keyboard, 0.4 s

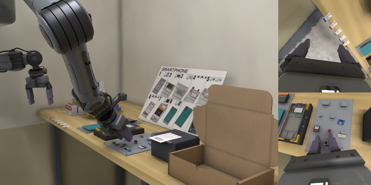R -51 321 1039, 42 71 57, 81 0 -59, 29. L -464 252 1364, 8 99 10, 96 -5 -29, 94. Base. Camera 1180, 0 15 99, 100 0 0

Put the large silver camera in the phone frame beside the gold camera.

R> d1 f8 s1 e1
